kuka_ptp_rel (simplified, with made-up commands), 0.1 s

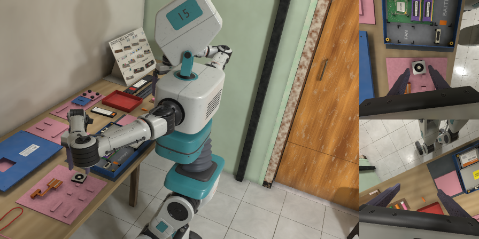R joints 96 88 -86 132 -82 98 -102, 304 -355 175, 0 0 -100, 55 83 0, 128. L joints 82 68 -94 119 -98 81 -27, 379 299 59, -1 -2 -100, -98 -19 1, 63. Torso joints 363. Base. Camera -409 1313 1094, 29 -81 -51, -91 -40 12

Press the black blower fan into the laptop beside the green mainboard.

L: PTP_REL {A1 -0.49, A2 -0.13, A3 -0.20, A4 -0.27, A5 -0.45, A6 -0.50, A7 -0.05}
